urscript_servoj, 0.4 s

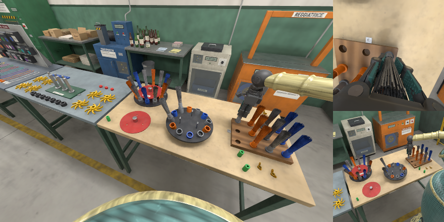R joints 113 45 59 93 105 76 -34, 809 -279 111, 0 0 -100, 97 -24 0, 27. Torso joints 623. Base. Camera 131 23 628, 72 21 -67, 28 -96 0
servoj([1.9650, 0.7787, 1.0383, 1.6238, 1.8410, 1.3234, -0.5920])
rq_move(193)
set_torso([0.623])
set_base([0.000, 0.000, 0.0000])

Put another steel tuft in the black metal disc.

servoj([2.0351, 0.7809, 1.0571, 1.6580, 1.8689, 1.3719, -0.5631])
rq_move(255)
